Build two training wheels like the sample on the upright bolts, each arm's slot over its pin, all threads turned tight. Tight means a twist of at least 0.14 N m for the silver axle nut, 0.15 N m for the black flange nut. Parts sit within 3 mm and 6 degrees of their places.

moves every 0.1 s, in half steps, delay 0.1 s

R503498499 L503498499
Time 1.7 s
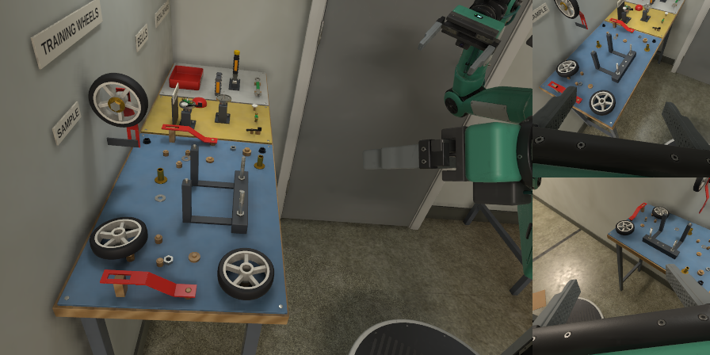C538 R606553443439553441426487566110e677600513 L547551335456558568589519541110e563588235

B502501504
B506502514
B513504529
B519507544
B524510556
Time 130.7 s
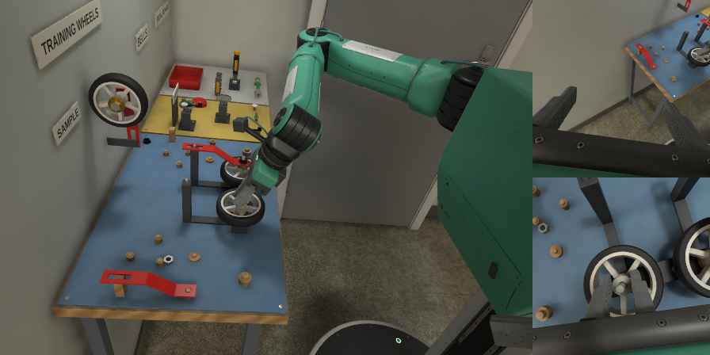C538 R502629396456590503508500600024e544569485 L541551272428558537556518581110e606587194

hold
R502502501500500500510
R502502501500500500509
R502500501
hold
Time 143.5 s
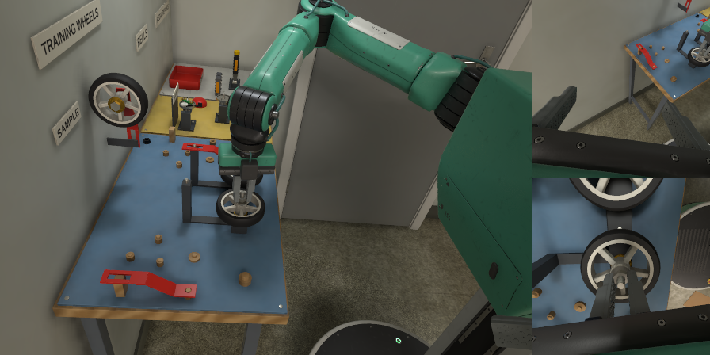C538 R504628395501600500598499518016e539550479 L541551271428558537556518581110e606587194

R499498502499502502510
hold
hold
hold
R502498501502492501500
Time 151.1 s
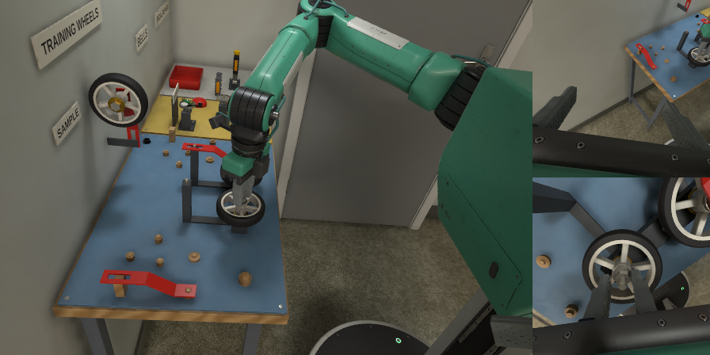C538 R504628395500600500530500596026e539551479 L541551272428558537556518581110e606588194

R503498499500378500500
R503498502500378500500e500500500
R502500501502380501500
R502498501501380503500
R502498501500380500500e501504503
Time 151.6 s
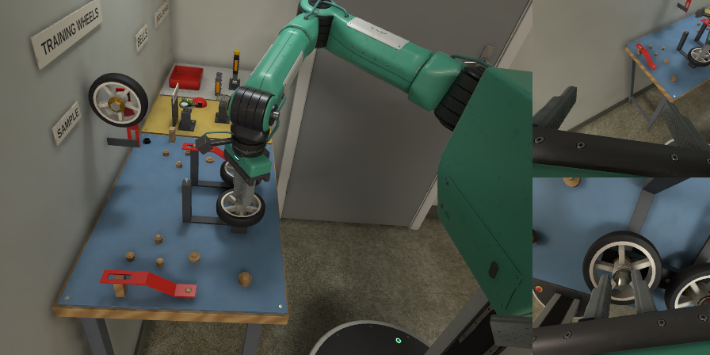C538 R504628395500600500429499570026e539551479 L541551272428558537556518581110e606588194

R502498504500378500500
R502498501502378501500e498498496
R502500501502378501500
R502498501502380501500
R502500501500380500500e498504499
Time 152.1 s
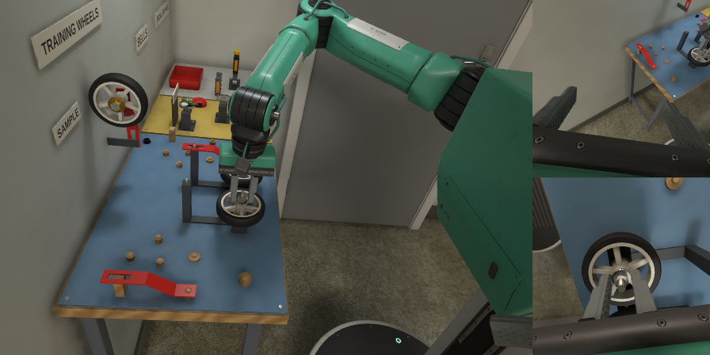C538 R504628395500600500405500469026e539552480 L541551271428558536556518581110e606587194

R502500501500378500500
R502498501502378501500
R502498501502380501500e498502499
R502498501502378501500
R502498501500378500500e500498500
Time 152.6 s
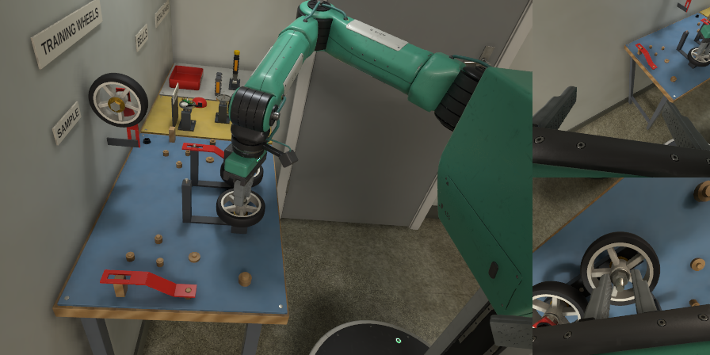C538 R504628395500600500483500401026e539552480 L541551272428558537556518581110e606588194

R503498502500380500500
R502498501502388501500
R502498501502426501500
R502500501500472500474
R502500501500496500500
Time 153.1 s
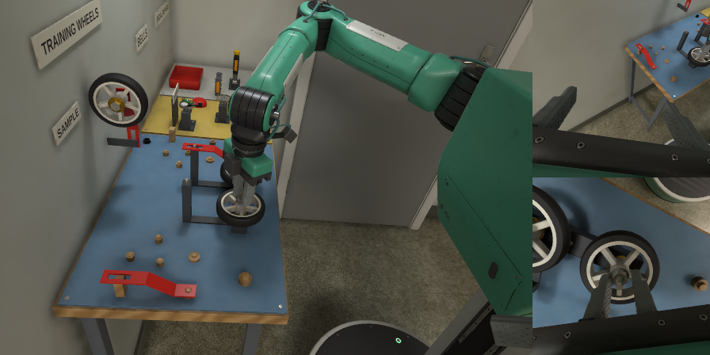C538 R504628395500600500565500424026e539553480 L541551272428558537556518581110e606587194

hold
hold
R503500499500508500500
R503500499500548500500e498496499
R503500499498592499500
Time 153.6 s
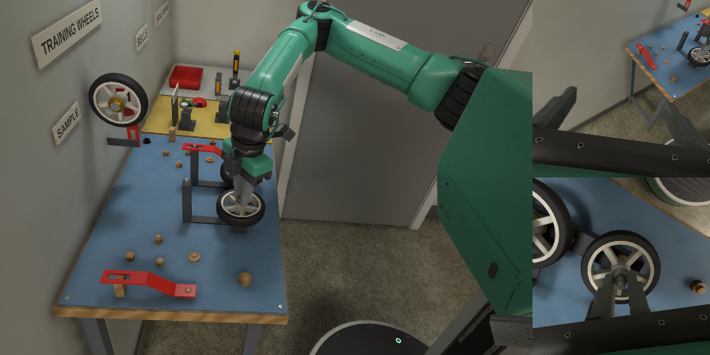C538 R504628396500600500561500420016e539552480 L541551272428558537556518581110e606587194

R503500499498616499500e498496496
R504500498498622499500
R504500498497624501500
R504500498497624501500e500498500
R504500498497622501500
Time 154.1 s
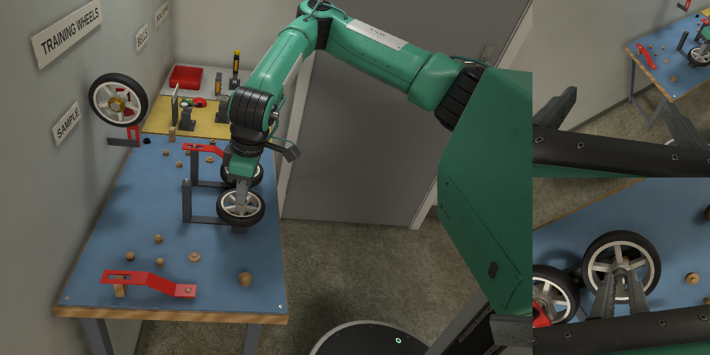C538 R504628396500600501463501407016e539552479 L541551272428558536556518581110e606587194

R504500498496622500500
R505500496496622500500e500500500
R503500495497622501500
R503500495497624501500
R503500495497624501500
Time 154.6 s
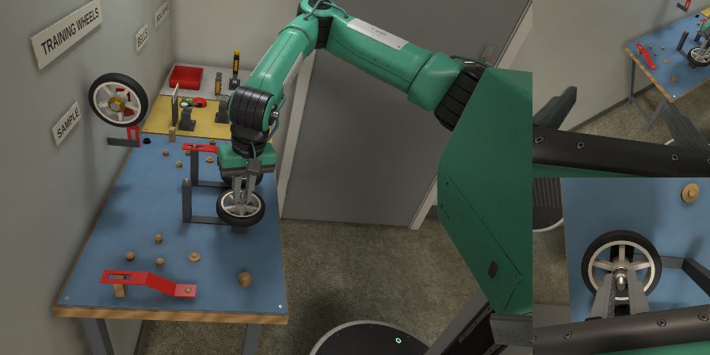C538 R504629396500600501401500490016e539551479 L541551272428558536556518581110e606587194

R502500497497622501500e500496500
R500500496497622501500
R500500496497622501500
R500500496497622501500
R500500496497624501500e500494500
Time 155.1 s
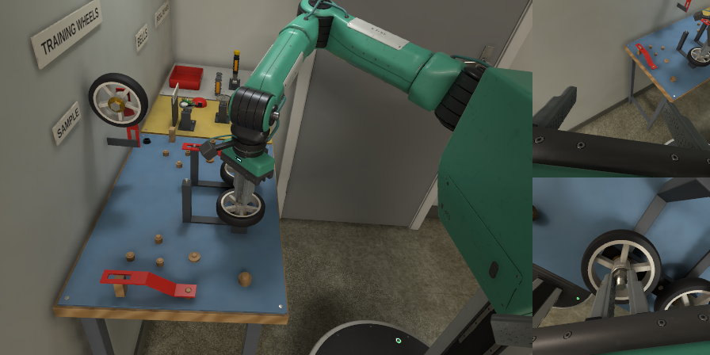C538 R504629396500600501445499583016e539551479 L541551272428558537556518581110e606588194

R499500497497624501500
R499500497497622501500
R499500497497622501500
R499500497497624501500e498498496
R499500497499624502500
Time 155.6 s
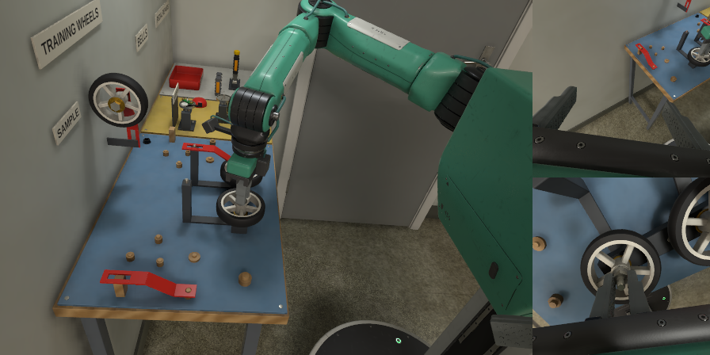C538 R504629396501600501548499587016e539550479 L541551272428558536556518581110e606587194

R500500500499622502500
R500500500497614501500
R500498500497574501500
R500498500499530502500
hold
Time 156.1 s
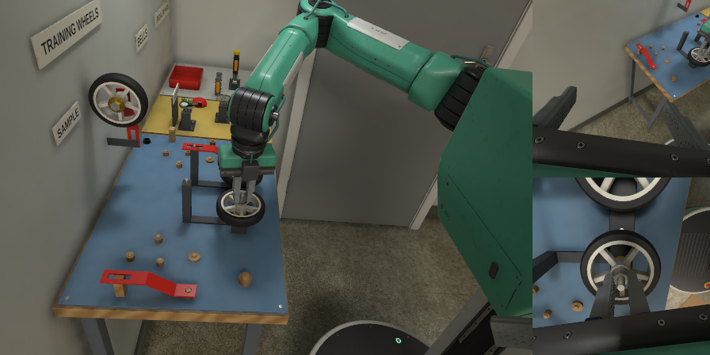C538 R504629396500600500598500519016e539550479 L541551272428558537556518581110e606588194

hold
R500498500499500502510
hold
R502500501500492500500e498496496
R503500502500452500500e497494493
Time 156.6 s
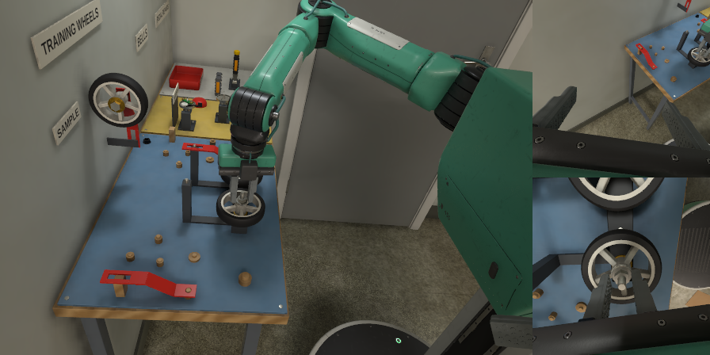C538 R504629395500600500598500519026e539550479 L541551271428558537556518581110e606588194

R503498502502410501500
R503498502502390501500
R502498501500384500500
R502500501500384500500e498504499
R502500501499384502500
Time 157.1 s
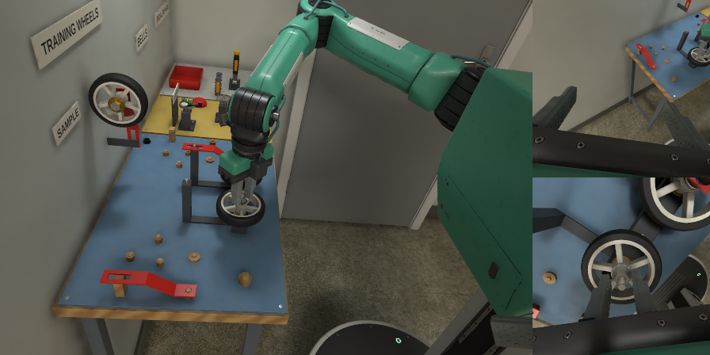C538 R504629395500600500551500586026e539551479 L541551272428558537556518581110e606587194

R502498501501384503500e500498500
R502498501502384501500
R502498501502384501500
R502500501500384500500e500500500
R503498502500384500500
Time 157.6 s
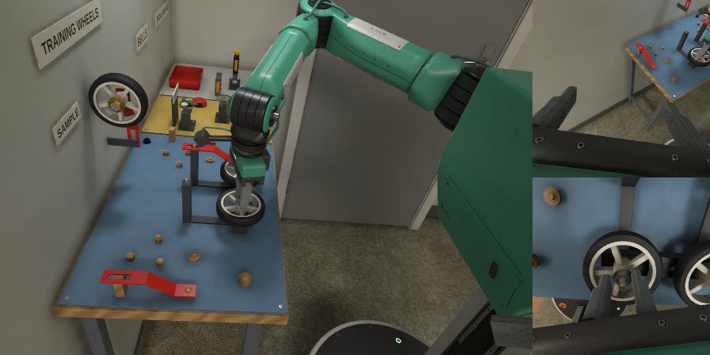C538 R504629395500600500452500588026e539551479 L541551271428558537556518581110e606587194

R502498501500384500500
R502498501502384501500
R502500501502384501500e498498499
R502498501500384500500
R502498501500384500500
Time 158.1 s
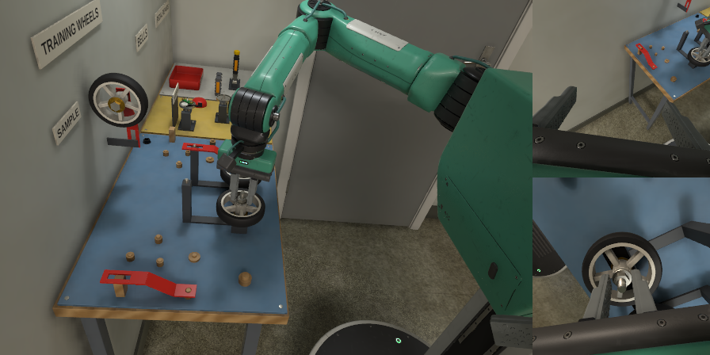C538 R504629395500600500400500502026e539551479 L541551272428558537556518581110e606587194

R503500502500384500500e501504503
R503498502502382501500
R502498501502382501500
R502500501500392500500e498500496
R502498501500432500500
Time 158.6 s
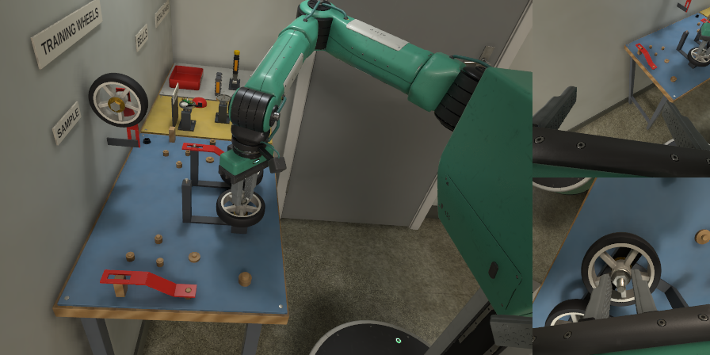C538 R504629395500600500448500414026e539552480 L541551272428558537556518581110e606588194

R502498501500474500474
R502498501
R501498498499500502500
hold
R500498500500508500500
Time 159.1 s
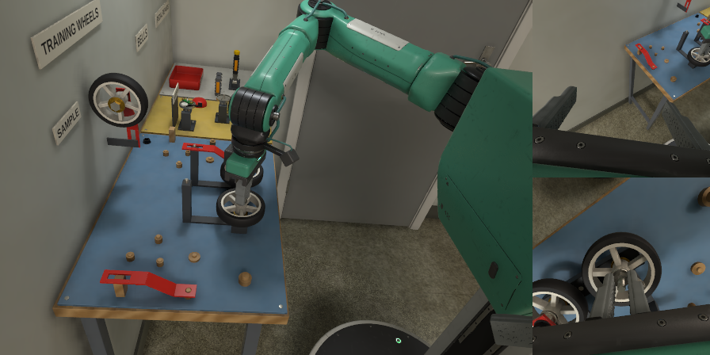C538 R504629396500600501467500406016e539551480 L541551272428558537556518581110e606587194

R500500500498548499500
R500500500497592501500
R500500500497616501500e500500500
R500500500497620501500
R500500500497620501500
